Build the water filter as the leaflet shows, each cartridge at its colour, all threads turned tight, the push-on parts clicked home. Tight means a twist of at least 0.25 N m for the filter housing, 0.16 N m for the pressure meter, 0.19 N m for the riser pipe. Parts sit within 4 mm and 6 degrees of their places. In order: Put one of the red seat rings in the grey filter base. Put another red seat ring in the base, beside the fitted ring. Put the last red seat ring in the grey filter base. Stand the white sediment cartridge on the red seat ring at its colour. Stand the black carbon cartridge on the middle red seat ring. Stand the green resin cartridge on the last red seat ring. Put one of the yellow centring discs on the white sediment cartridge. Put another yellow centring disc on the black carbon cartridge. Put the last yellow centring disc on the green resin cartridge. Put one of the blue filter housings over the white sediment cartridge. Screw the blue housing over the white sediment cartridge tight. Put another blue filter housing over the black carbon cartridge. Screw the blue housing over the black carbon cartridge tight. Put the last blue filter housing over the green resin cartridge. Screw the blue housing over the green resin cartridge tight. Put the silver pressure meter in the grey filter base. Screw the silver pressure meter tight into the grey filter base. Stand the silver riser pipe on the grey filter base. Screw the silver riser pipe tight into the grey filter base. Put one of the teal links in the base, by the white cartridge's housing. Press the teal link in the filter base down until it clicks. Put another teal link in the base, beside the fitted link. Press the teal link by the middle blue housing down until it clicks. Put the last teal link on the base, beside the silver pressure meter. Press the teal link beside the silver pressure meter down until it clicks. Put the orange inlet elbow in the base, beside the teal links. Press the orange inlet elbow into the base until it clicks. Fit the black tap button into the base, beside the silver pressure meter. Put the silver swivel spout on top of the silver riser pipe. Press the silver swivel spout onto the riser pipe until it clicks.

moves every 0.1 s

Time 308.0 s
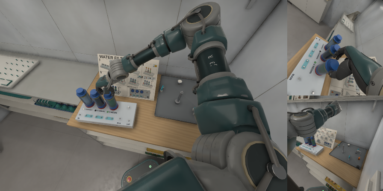C556 R446631343500600500403500526050t515515624i523580626m506580626r490541565l479539560e540540338 E473556

hold
R500500498
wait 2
Rt500503500i500497500m500496500
Rt500509500i500491500m500491500e502507501
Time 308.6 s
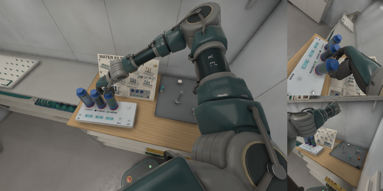C556 R446632343500600500403500526047t515516624i523578626m506578626r490541565l479539560e541540338 E473556

Rt500512500i500488500m500488500
R500500498500501499500t500511500i500489500m500493500e504508500
Rt500502499i500500499m500499499e503506500
R500500497500503500500t501509498i500499499m500497498r500500498l500500498
